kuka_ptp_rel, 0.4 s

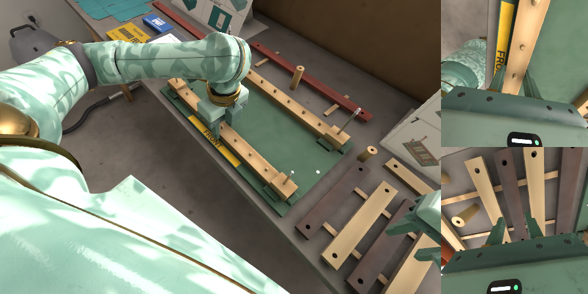R joints 85 55 -83 132 116 -111 128, 378 -206 888, 0 0 -100, 25 97 1, 42. L joints 63 50 -64 123 111 -123 3, 415 217 847, 0 1 -100, 97 -26 0, 36. Torso joints 266. Base. Head 35 59. Camera 152 39 1285, 42 30 -86, 57 -82 0

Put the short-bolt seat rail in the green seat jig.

R: PTP_REL {A1 -5.68, A2 -1.31, A3 -1.00, A4 -2.43, A5 -7.89, A6 3.20, A7 -2.59}
L: PTP_REL {A1 -0.15, A2 0.08, A3 0.24, A4 -0.15, A5 -0.12, A6 0.25, A7 -0.38}
L: GRIP(47.7)
